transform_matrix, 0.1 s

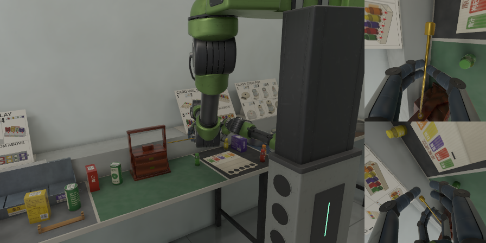R 609 -129 166, 70 9 -71, -67 42 -61, 18, tips 0 -18 146, 12 17 147, -12 17 147. L 682 2 158, 69 -1 -72, -72 2 -69, 2, tips 0 10 146, 12 -9 146, -12 -9 145. Base. Camera -577 626 664, 88 -39 -27, -42 -91 -4
right matrix: -0.241 -0.670 0.702 0.609 -0.904 0.418 0.088 -0.129 -0.353 -0.613 -0.707 0.166; gripper: 0.018; thumb: 0.000 -0.018 0.146; index: 0.012 0.017 0.147; middle: -0.012 0.017 0.147
left matrix: -0.019 -0.719 0.694 0.682 -1.000 0.015 -0.012 0.002 -0.002 -0.694 -0.720 0.158; gripper: 0.002; thumb: 0.000 0.010 0.146; index: 0.012 -0.009 0.146; middle: -0.012 -0.009 0.145
base: 0.000 0.000 0.000

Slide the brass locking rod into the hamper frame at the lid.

right matrix: -0.241 -0.670 0.702 0.609 -0.904 0.418 0.088 -0.129 -0.352 -0.614 -0.707 0.166
left matrix: -0.019 -0.722 0.692 0.682 -1.000 0.009 -0.018 0.012 0.007 -0.692 -0.722 0.158; gripper: 0.000; thumb: 0.000 0.004 0.144; index: 0.012 -0.004 0.144; middle: -0.012 -0.004 0.143
